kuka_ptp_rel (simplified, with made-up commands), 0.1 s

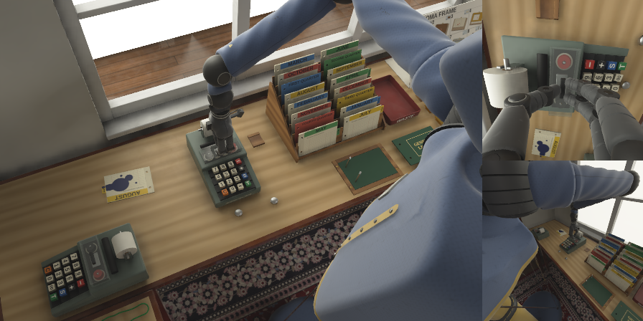R joints 86 37 -114 102 -64 -10 1, 712 -210 137, 1 0 -100, -88 47 -1, 5, tips 0 -15 176, 15 13 178, -15 13 178. Torso joints 907. Base. Camera 177 454 1357, 30 -45 -84, -80 -60 3

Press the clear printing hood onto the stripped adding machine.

PTP_REL {A1 -0.24, A2 -0.08, A3 -0.04, A4 -0.23, A5 0.17, A6 -0.10, A7 -0.15}
GRIP(0.0)
